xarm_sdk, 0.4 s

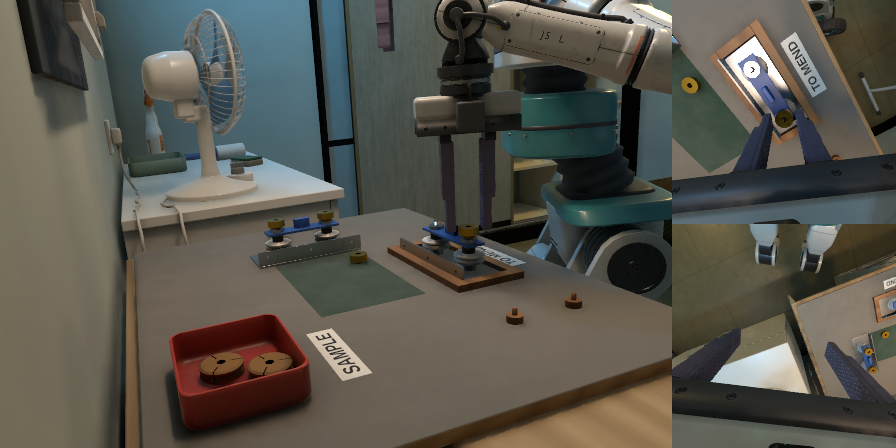R 372 8 353, 0 0 -100, 0 100 0, 128. L 246 464 87, 0 0 -100, -100 -9 0, 35. Base. Camera 295 1189 273, 17 -95 -24, -98 -16 -8
right.set_servo_cartesian([372.4, 7.7, 353.4, 179.9, 0.1, -180.0])
right.set_gripper_position(850)
left.set_servo_cartesian([246.2, 463.9, 86.6, 180.0, 0.1, -84.9])
left.set_gripper_position(232)
base.move(0.0, 0.0, 0.0)

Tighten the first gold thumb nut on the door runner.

right.set_servo_cartesian([372.4, 7.7, 353.3, 179.9, 0.0, -180.0])
left.set_servo_cartesian([246.0, 463.8, 86.4, 180.0, 0.0, -85.0])
left.set_gripper_position(0)
base.move(-0.1, 0.0, 0.0)
